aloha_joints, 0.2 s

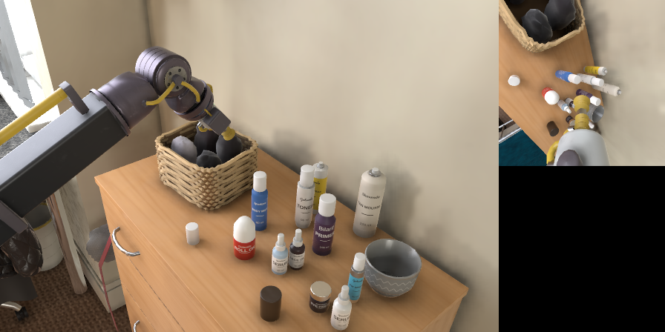R joints 42 112 92 165 -1 -74 -85, 639 -545 247, 44 -44 -79, 52 -58 62, 40. Torso joints 691. Camera -77 -673 667, 82 10 -56, 13 -99 0
[0.740, 1.954, 0.092, 0.165, -0.026, -1.287, -1.486, 1.00, 0.691]

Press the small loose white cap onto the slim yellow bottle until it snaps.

[0.725, 1.926, 0.077, 0.149, -0.006, -1.262, -1.456, 1.00, 0.691]
